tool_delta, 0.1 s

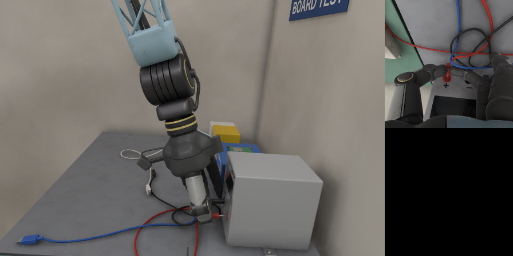R 55 334 514, 34 94 -10, 6 8 99, 3, tips 0 -15 159, 30 96 176, 0 11 161, -30 97 175. Camera 378, 2 29 96, 100 -7 0

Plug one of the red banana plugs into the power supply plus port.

R498496503498500500497t500513492i500499501m500480487r500498501
